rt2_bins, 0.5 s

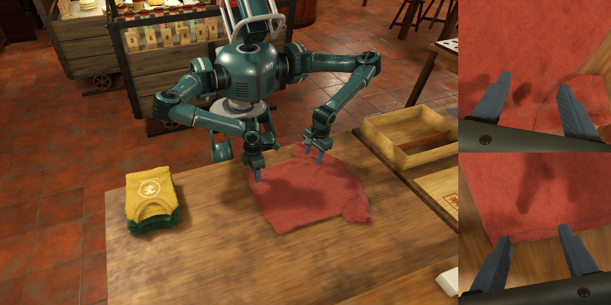R 435 -120 864, 3 8 -100, 100 -2 3, 52. L 424 141 864, -2 -2 -100, -96 -27 3, 52. Base. Camera 1132 -439 1691, -70 22 -68, 31 95 -2

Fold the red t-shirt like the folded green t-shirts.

0 101 130 128 118 127 128 151 72 131 128 131 125 201 151 128 128 128
